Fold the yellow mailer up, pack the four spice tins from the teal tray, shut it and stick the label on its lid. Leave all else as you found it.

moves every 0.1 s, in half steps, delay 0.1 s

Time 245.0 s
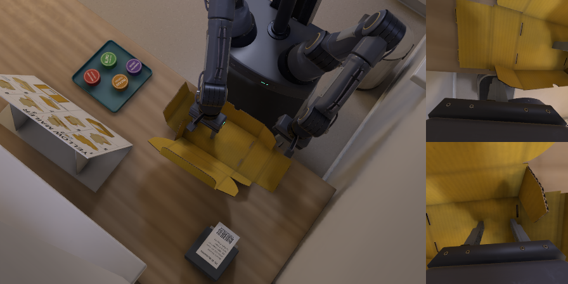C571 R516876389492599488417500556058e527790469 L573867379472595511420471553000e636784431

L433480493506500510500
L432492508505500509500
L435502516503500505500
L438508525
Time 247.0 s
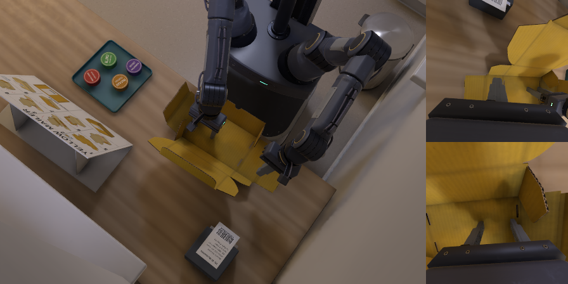C571 R516876389492599488417500556058e527790469 L557851347454589491422465552000e626788417

L476570440492496502500
L455584476
L448570506
L473538533504502495500
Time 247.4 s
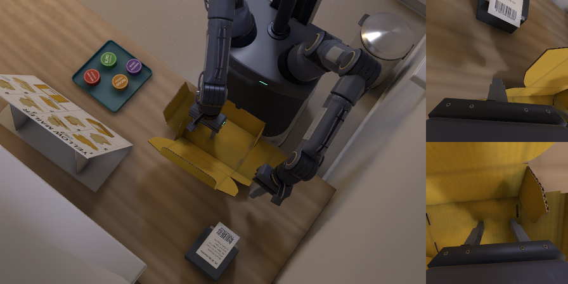C571 R516876389492599488417500556058e527790469 L550866333452586484422466552000e621795407

L508504551507504489500
L518484561510506482500
L510482567513508478500
L491486571513508478500
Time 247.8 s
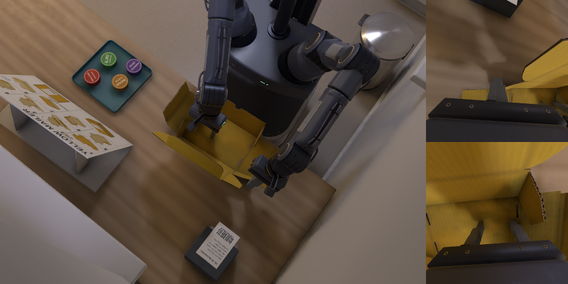C571 R516876389492599488417500556058e527790469 L551866341458590488420470552000e619793409

L479486566509504483500
L466492560507504489500
L459502555508504493500
L454514548
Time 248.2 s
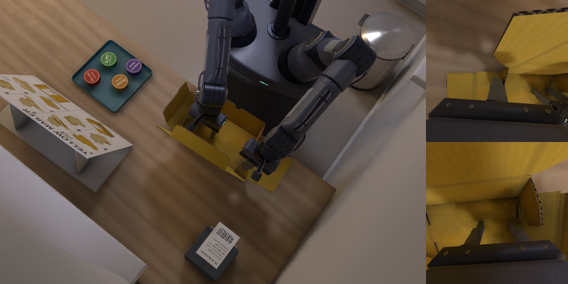C571 R516876389492599488417500556058e527790469 L547864355469595496419476554000e616790414

L452524540
L446526530
L448522522
L468512512
